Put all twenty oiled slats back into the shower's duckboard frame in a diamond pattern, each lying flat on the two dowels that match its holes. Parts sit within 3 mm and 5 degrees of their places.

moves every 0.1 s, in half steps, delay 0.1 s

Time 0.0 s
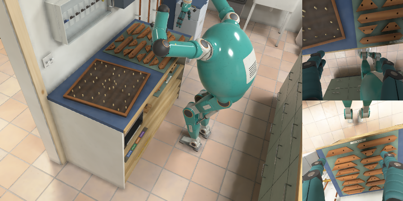C545 R572734685499600500441500419126t500425646i512574647m488574647e619690743 L527738612500600500559500581126t500575645i512426647m488426647e523696540

hold
R500492500e492508501 L500492500
R502474499501500502500e482516503 L502476499501500502500e496490501
R502458499e477512500 L502458499e491488503
R501448497501500502500e479502495 L502450499502500499500e488486507
R501450497e484492491 L502450499e488482509
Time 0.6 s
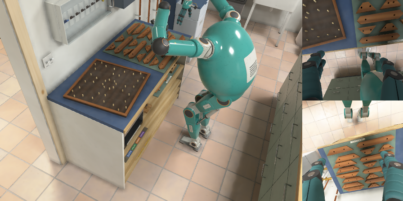C545 R572725685498600500441499419126t500425646i512574647m488574647e615692742 L527729612499600501559500581126t500575645i512426647m488426647e522693541

R500462500e492488490 L500462500e490482508
R497484503499500498500e495500493 L498482501e490492508
R497502503499500496500e492516496 L497502503497500497500e485512512
Le488516509
R498504501 L498504501500500500500
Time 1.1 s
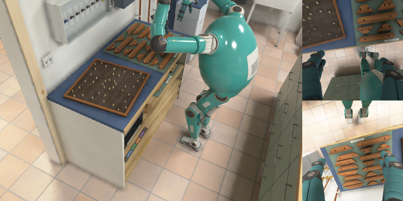C545 R572721686500600500441500419126t500425646i512574647m488574647e613693741 L527725613500600500559500581126t500575645i512426647m488426647e519693543

hold
hold
hold
B500502501
B500505501
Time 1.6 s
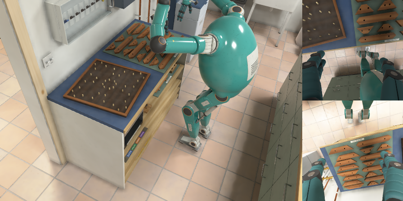C545 R572721685500600500441500419126t500425646i512574647m488574647e613692741 L527725612499600500559500581126t500575645i512426647m488426647e519693542

B500509502
B500512503
B500515504
B500517505
B500520506
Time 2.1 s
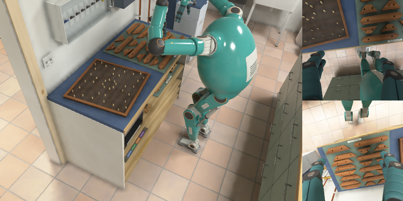C545 R567721679499600500442500419126t500425646i512574647m488574647e607692735 L523725606499600500558500582126t500575645i512426647m488426647e516693536

B501523506
B501526506
B500528507
B500530508
B500531509
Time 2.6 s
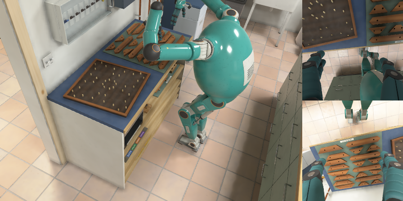C545 R557721666500600500444500417126t500425646i512574647m488574647e596692723 L514725591499600500556500583126t500575645i512426647m488426647e510693521

B500533509
B500535510
B500537510
B501538510
B501539510
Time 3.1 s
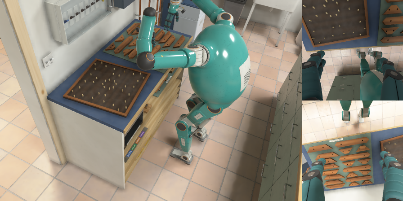C545 R544721647499600500447500415126t500425646i512574647m488574647e581692706 L504725571499600500553500585126t500575645i512426647m488426647e502693501

B500539511
B500540511
B500540511
B500540510
B500539510
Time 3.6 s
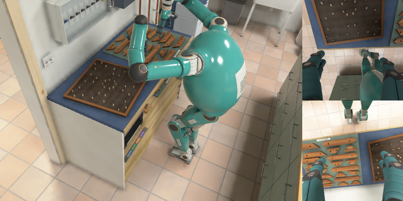C545 R530721626500600500451500413126t500425646i512574647m488574647e565692686 L493725549499600500549500587126t500575645i512426647m488426647e494693479

B500539511
B500538511
B501537510
B501535509
B500534509
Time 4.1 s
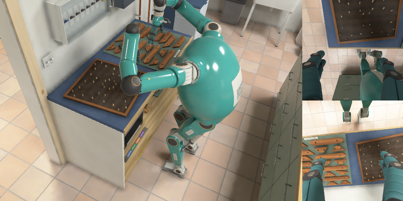C545 R517721606500600500454500411126t500425646i512574647m488574647e550692667 L484725527499600500546500589126t500575645i512426647m488426647e488693457

B500533509
B500531508
B500528508
B500526507
B500523506
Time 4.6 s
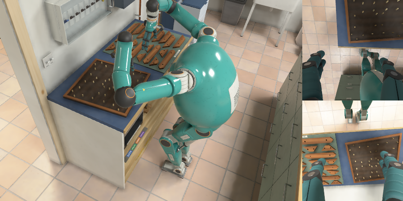C545 R508721589500600500457500410126t500425646i512574647m488574647e539692651 L477725509499600500543500590126t500575645i512426647m488426647e483693440

B501521505
B501518505
B500516505
B500513504
B500509502
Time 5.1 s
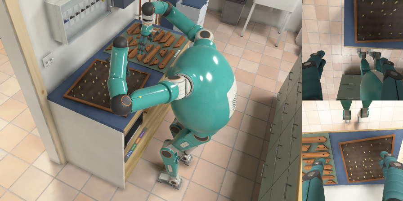C545 R503721579500600500458500409126t500425646i512574647m488574647e533692642 L474725499499600500542500591126t500575645i512426647m488426647e481693429

B500506501
hold
hold
hold
R508512522500510500500t500505500i500495500m500495500e527486522 L480508486
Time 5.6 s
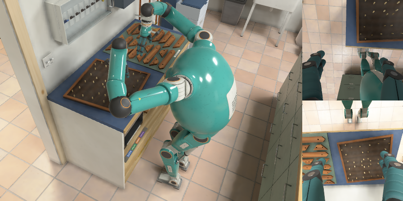C545 R503721578500600500458500409126t500425646i512574647m488574647e532692641 L473725498499600500541500591126t500575645i512426647m488426647e480693428

R517528545500522500500t500512500i500488500m500488500e558478547 L456520467
R526542569500536500500e590470565 L444532448
R533554588500546500500t500510499i500489499m500489499e605486570 L441538434
R538562601498552501500t500507500i500489500m500489500e608514567 L455544421
R541568604498554501500t500506500i500489500m500489500e612528561 L477550415
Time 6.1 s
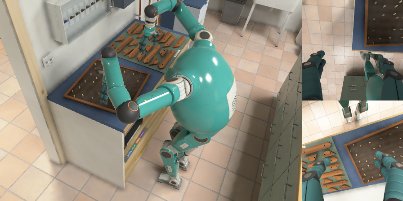C545 R509733598499600500430499429101t500440646i512558647m488558647e555689656 L460733483500600501541499591126t500575645i512426647m488426647e493690417

R545570603500556500500t500505500i500488500m500488500e614522547 L507550414
R546568600502556499500t500506500i500489500m500489500e614522537 L531544418
R548572600500554500500t500507500i500489500m500489500 L543534433
R550574599500554500500t500508500i500488500m500488500 L540524453
R554576593502554499500t500509500i500488500m500488500 L523512476
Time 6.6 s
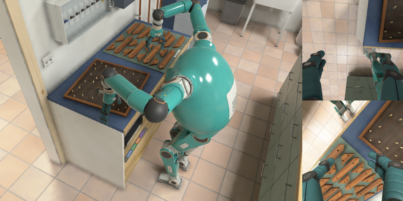C545 R522752625499600499404499473076t500449646i512541647m488541647e586695665 L467744464499600501541500591126t500575645i512426647m488426647e518676411

R557578585502554499500t500509500i500495500m500495500
R562582580500554500500t500509500i500495500m500495500
R565586572501554502500t500509500 L500500500
R563590560503552501500t500500499i500498500m500498500
R554588548502550499500t500506499i500494499m500494499
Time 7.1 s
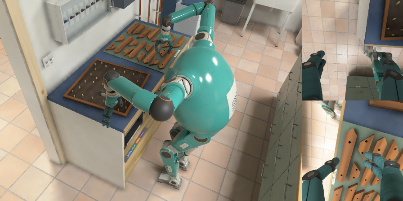C545 R538775645499600500403499523056t500461646i512534647m488534647e608693663 L468745463500600501541500591126t500575645i512426647m488426647e520675411

R536578534500538500500t500503500i500499500m500499500
R518560519501524502500t500505500
R507534508501512502500i500499500m500499500
Rt500502500i500502500m500502500
Ri500501500m500501500
